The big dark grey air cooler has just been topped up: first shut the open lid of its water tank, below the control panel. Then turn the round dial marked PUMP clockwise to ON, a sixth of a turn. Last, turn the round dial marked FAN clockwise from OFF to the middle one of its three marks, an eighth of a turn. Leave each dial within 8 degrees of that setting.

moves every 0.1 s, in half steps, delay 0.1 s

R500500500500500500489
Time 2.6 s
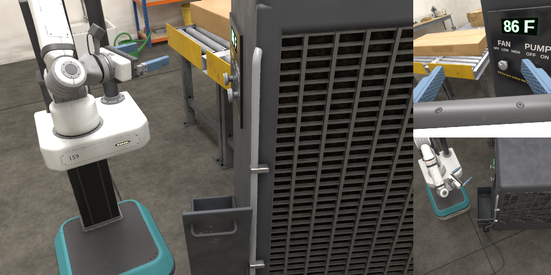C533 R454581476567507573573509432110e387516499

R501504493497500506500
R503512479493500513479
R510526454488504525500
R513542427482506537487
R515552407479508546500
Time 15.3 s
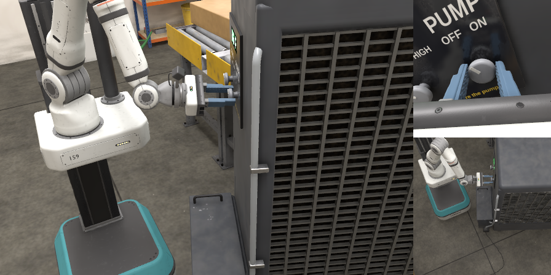C533 R506616480599513511505536407038e414523495

R499498501571500503500
R499498501584498504500
R499498501589498504500
R499498501588498502500
R499498501572498502500
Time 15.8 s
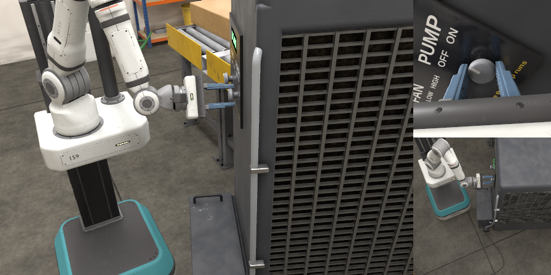C533 R506615480598506518501592461038e417526491

R497498500550498500500
R497498500525498499500
hold
hold
R497500500500500497520
hold
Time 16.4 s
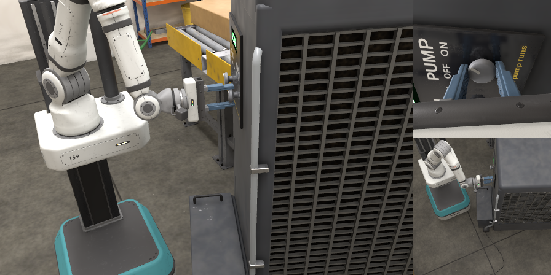C533 R506615480598503519500599483038e419527490

hold
hold
R500500500
hold
R497498500
R483500501
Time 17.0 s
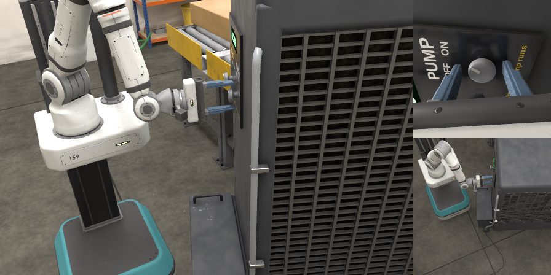C533 R505615480598502519501599483058e419527489

R466500504496496502500
R461500527483490503500
R464500557468482505500
R478500580462478506500
R489500588463478507500
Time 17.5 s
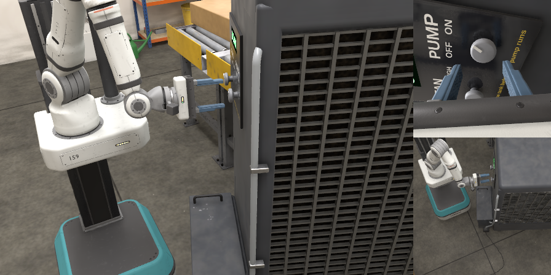C533 R498615486596507526501596471058e414524492

R495502588465480508500
R500500582466480507500
R518498555477486504500
R536500526489492503500
R537502507
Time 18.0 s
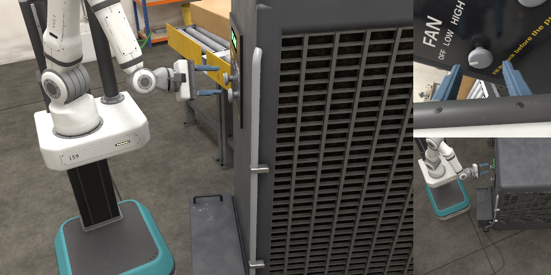C533 R499615507590522538503583444058e408519504

R524500501500500500460
R511498500501500499460
R503498500500500500460
R500500500500500500460
R499500501500500500461
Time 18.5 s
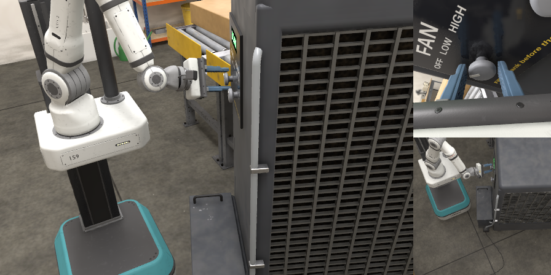C533 R503616508589523539503582443040e410520504

hold
hold
hold
R499498501527500500500
R499498501555500502500
R499498501577498503500
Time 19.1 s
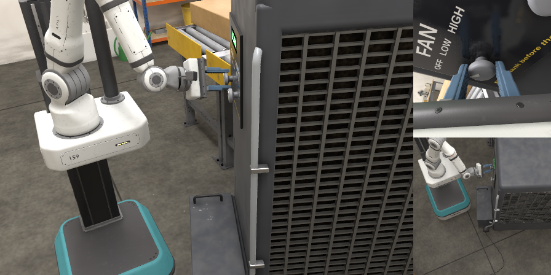C533 R503616508589521540503586449038e411521503

R499498501586498504500
R497498500577498503500
R499498499557498501500
R499500499531498499500
hold
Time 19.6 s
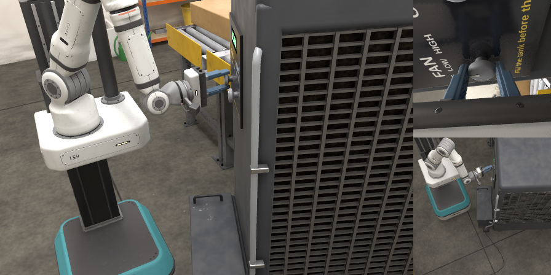C533 R503615508589495545499599513038e425529495

hold
R499500499501502499500
hold
hold
hold
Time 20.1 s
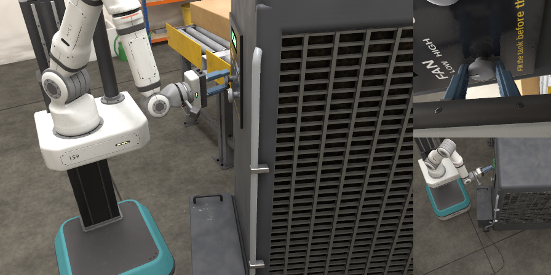C533 R503615508589493545499598518038e426530494

hold
hold
hold
R499500499500500497520
hold
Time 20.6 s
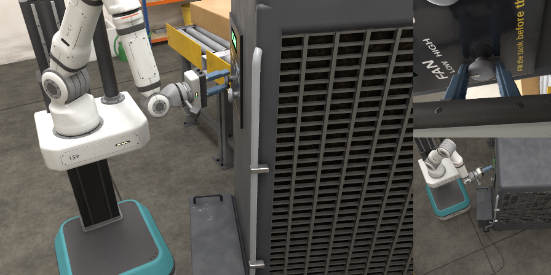C533 R503615508589493545499598518038e426530494

hold
hold
hold
R500500500500500500500
R493500502500500500540
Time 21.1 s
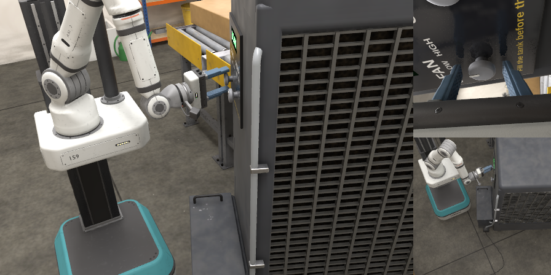C533 R503615508589492545500598518058e427530494

R479500499500500500540
R458500486500500500540
R438500458500500500535
R427500429
R423500407
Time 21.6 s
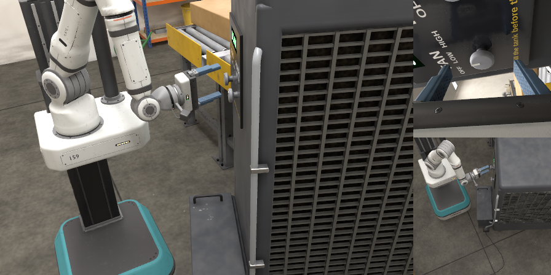C533 R495615504589492545499598518094e423529490

R433500408
R452500431
R473500461499500501500
R490500485
hold
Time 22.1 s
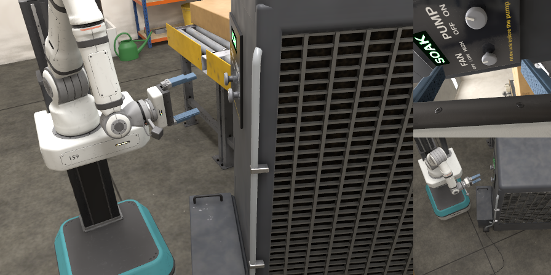C533 R480615484589492545499598518110e412529477

hold
hold
hold
hold
hold
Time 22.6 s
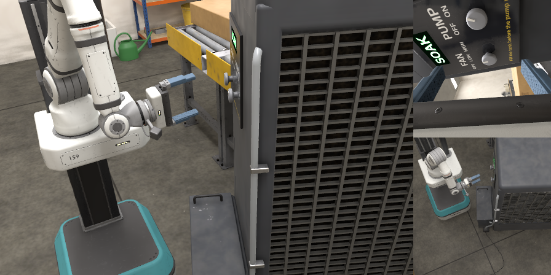C533 R480615484589493545499598518110e412529477

hold
hold
hold
hold
hold
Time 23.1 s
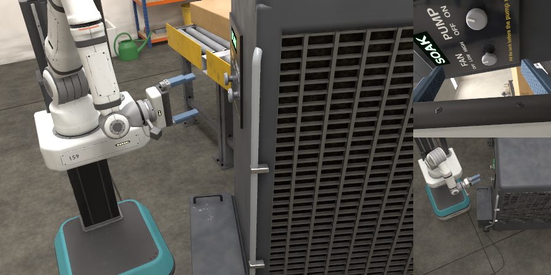C533 R480615484589493545499598518110e412529477

hold
hold
hold
hold
hold
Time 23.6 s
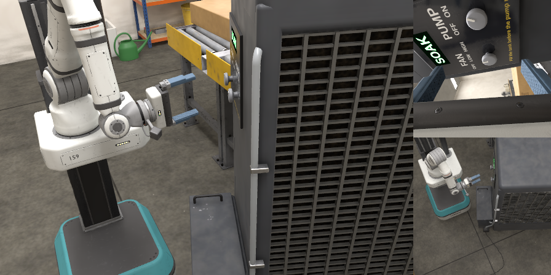C533 R480615484589493545499598518110e412529477

hold
hold
hold
hold
hold
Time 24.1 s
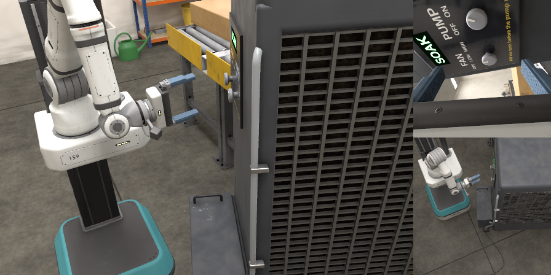C533 R480615484589493545499598518110e412529477

hold
hold
hold
hold
hold
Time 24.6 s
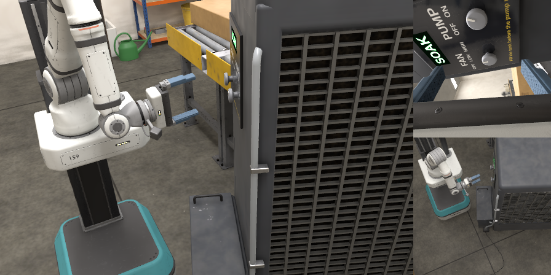C533 R480615484589493545499598518110e412529477

hold
hold
hold
hold
hold
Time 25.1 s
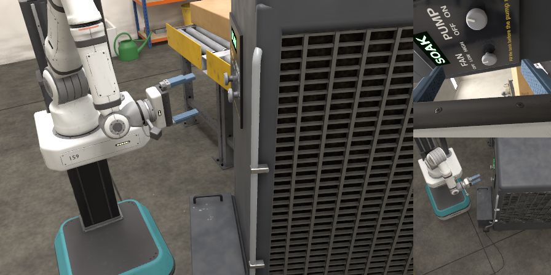C533 R480615484589493545499598518110e412529477

hold
hold
hold
hold
hold
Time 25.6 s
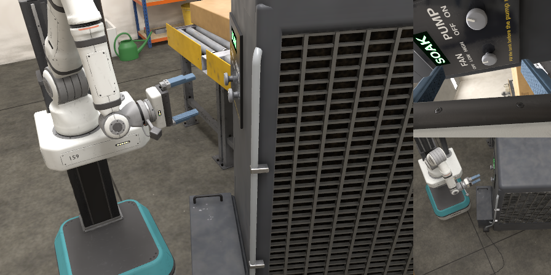C533 R480615484589493545499598518110e412529477

done
